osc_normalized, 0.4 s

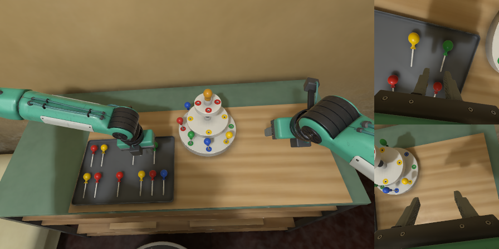R 612 -277 243, 41 15 -90, 33 -94 0, 70. L 505 137 87, 8 -1 -100, 36 -93 4, 30. Base. Camera 246 -153 763, 51 22 -83, 31 -95 -7

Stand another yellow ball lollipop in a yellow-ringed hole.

[0.000, 0.002, 0.001, 0.000, 0.000, 0.000, -0.28, -0.144, 0.559, 0.015, -0.120, 0.422, -0.024, 0.32, 0.000, 0.000, 0.000]
